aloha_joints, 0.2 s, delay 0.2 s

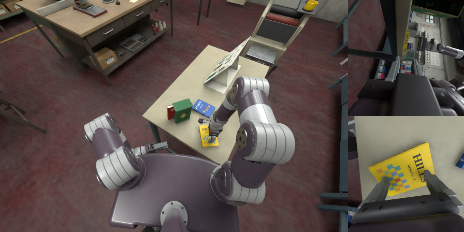R joints 1 28 53 92 0 7 91, 363 -194 832, 0 0 -100, 100 -4 0, 93. L joints 41 93 33 85 -106 -80 60, 266 89 811, 38 -92 0, -1 -1 100, 32. Torso joints 767. Base. Camera 7 8 1627, 51 5 -86, 10 -99 0
[0.719, 1.616, 0.574, 1.484, -1.852, -1.404, 1.052, 0.34, 0.019, 0.494, 0.925, 1.607, 0.000, 0.116, 1.594, 0.99, 0.767, 0.000, 0.000, 0.000]

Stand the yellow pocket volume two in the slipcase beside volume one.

[0.718, 1.612, 0.574, 1.488, -1.850, -1.405, 1.052, 0.34, -0.129, 0.511, 0.934, 1.613, 0.046, 0.092, 1.412, 1.00, 0.766, 0.000, 0.000, 0.000]
